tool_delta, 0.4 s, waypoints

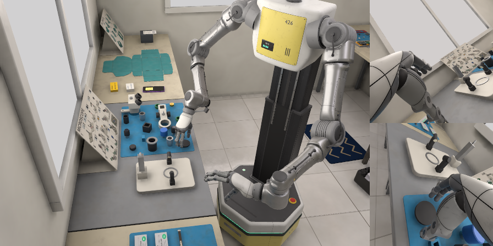R 7 1107 1355, 0 100 0, -53 0 -85, 73, tips 11 6 134, 25 96 135, 7 96 136, -11 43 72. L 139 963 892, -69 67 27, 62 74 -25, 104, tips 9 10 133, 25 -112 135, 6 -113 135, -11 -113 131. Base. Camera 1891, 0 59 81, 100 -1 0

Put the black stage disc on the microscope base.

R501499512500500500486t501507500i500491500m500491500r500500500 L500500500t500500500m500500500 B500500501
